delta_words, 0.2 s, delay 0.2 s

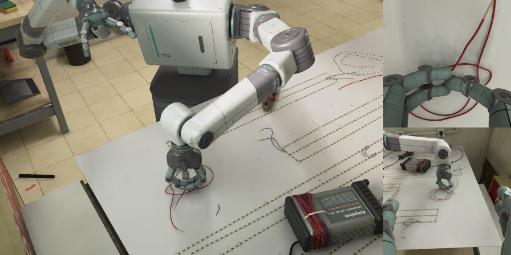R -284 546 1095, 48 37 -79, -86 0 -52, 126, tips 0 -75 146, 12 74 147, -12 74 147. L -74 851 788, 0 100 0, -100 0 -2, 0, tips 0 6 130, 12 -3 131, -12 -3 131. Camera 875, -5 63 78, 100 7 0

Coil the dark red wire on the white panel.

R tipaway 0 L right 1 down 5 near 1 cw 7 open 1t500496497i500504497m500503497
